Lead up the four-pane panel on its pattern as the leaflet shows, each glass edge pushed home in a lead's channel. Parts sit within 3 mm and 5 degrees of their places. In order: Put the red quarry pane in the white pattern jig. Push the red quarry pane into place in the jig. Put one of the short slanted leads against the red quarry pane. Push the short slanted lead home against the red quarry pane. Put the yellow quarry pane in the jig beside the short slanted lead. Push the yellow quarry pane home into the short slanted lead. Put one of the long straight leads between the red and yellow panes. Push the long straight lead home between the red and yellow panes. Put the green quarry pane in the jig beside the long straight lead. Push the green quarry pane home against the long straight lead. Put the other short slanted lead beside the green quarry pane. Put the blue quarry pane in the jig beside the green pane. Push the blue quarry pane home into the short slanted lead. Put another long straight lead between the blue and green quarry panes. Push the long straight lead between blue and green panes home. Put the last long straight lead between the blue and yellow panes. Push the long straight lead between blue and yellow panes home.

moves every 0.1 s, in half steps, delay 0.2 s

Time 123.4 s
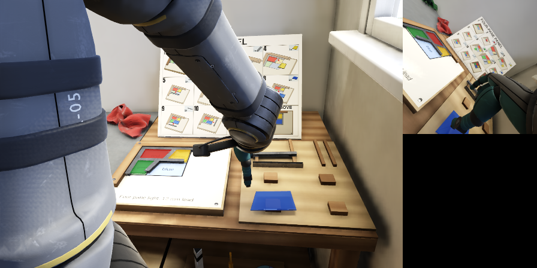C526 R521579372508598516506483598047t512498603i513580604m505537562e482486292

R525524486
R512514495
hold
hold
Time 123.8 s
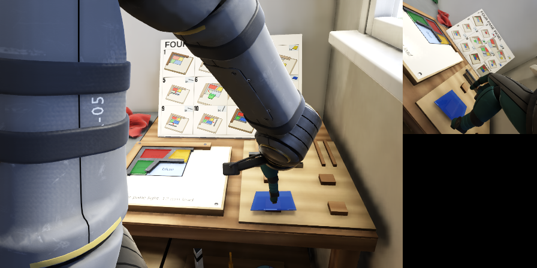C526 R530584367509598515506484599047t512498603i513580604m505537562e488487294

R500500500
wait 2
Ri500501500m500500501
Rt500498501i502503501m500501510
Rt500495501i504506501m499512529
Rt500493500i505505501m499531539
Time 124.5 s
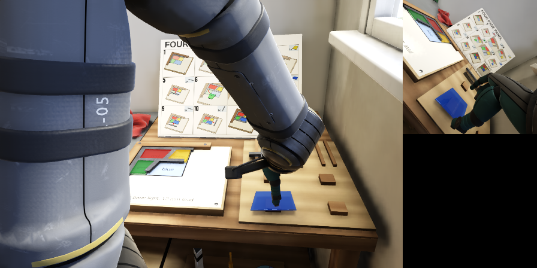C526 R530585366509598515506484599047t512498603i513580604m505537562e488487295

Rt500493499i505505500m500548532
Ri504503499m501538515
Rm501524502
Rm501512499
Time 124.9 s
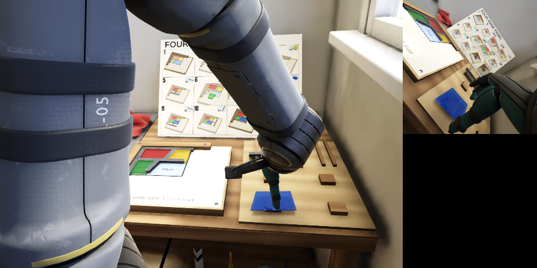C526 R530585366509598515506484599071t512492604i518587605m504563603e488487295

hold
hold
R505514512489498508500t500509501i500497500m500494500
R510528521480498514500i500497500m500494500
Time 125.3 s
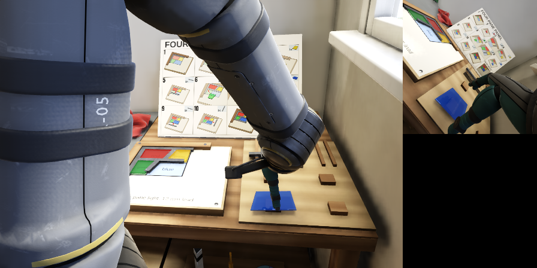C526 R530585366509598515506484599081t512489603i520586605m505589605e488487295

R513548524474500516500i500498499m500494500
R512556521478500514500m500495500e560524536
R509554513485500508500
R504544506t500502500i500503499m500499500
